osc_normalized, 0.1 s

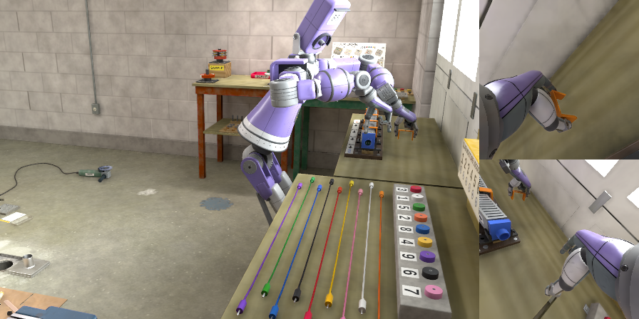R 404 -281 1061, 0 0 -100, 88 48 0, 54, tips 15 -1 124, 15 95 125, 6 43 74, -10 40 66. L 529 129 948, 1 22 -97, -100 6 1, 40, tips 17 -10 124, 15 -85 125, 6 -45 63, -10 -43 56. Base. Camera 400 -2085 1499, -28 91 -31, 96 29 0

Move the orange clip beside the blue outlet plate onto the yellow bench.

[0.000, 0.000, 0.000, 0.000, 0.000, 0.000, -0.13, 0.000, 0.000, 0.000, 0.000, 0.000, 0.000, 0.000, 0.000, 0.000, 0.000, 0.000, 0.000, 0.000, 0.003, -0.005, 0.000, 0.000, 0.000, 0.49, 0.000, 0.000, 0.000, 0.000, 0.000, 0.000, 0.000, 0.000, 0.000, 0.000, 0.000, 0.000, 0.000, 0.000, 0.000]
